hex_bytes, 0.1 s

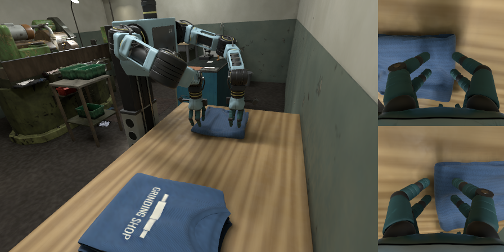R 16 458 901, 3 100 9, 35 -9 93, 38, tips 19 -27 131, 19 27 131, -19 27 131, -19 -27 131. L 199 453 862, 2 100 8, -35 8 -93, 38, tips 19 27 131, 19 -27 131, -19 -27 131, -19 27 131. Base. Camera 536, -3 47 88, 100 6 0

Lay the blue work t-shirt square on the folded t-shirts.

8057FA806813807800A798008008008008008008008008008008008007FD849812800800800A86800800800800800800800800800800800800800800800
